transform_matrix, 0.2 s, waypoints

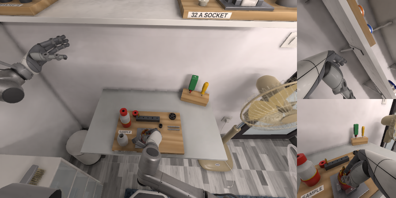R 458 61 113, 40 48 -78, 77 -64 0, 1, tips 16 38 134, 17 62 136, 7 49 68, -11 47 60. L 584 396 541, 43 -90 10, -90 -43 -3, 104, tips 9 10 133, 25 -112 135, 7 -113 135, -11 -113 131. Camera 130 11 818, 64 7 -77, 11 -99 0
right matrix: 0.499 0.770 0.397 0.458 0.600 -0.638 0.483 0.061 0.625 -0.003 -0.781 0.113; gripper: 0.001; thumb: 0.016 0.038 0.134; index: 0.017 0.062 0.136; middle: 0.007 0.049 0.068; ring: -0.011 0.047 0.060
left matrix: -0.072 -0.901 0.429 0.584 0.076 -0.434 -0.898 0.396 0.995 -0.032 0.100 0.541; gripper: 0.104; thumb: 0.009 0.010 0.133; index: 0.025 -0.112 0.135; middle: 0.007 -0.113 0.135; ring: -0.011 -0.113 0.131

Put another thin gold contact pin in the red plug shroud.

right matrix: 0.499 0.771 0.396 0.458 0.600 -0.637 0.483 0.062 0.625 -0.004 -0.781 0.114; gripper: 0.008; thumb: 0.015 0.033 0.134; index: 0.016 0.067 0.136; middle: 0.007 0.049 0.070; ring: -0.011 0.046 0.062
left matrix: -0.073 -0.901 0.429 0.583 0.075 -0.433 -0.898 0.396 0.994 -0.033 0.099 0.541
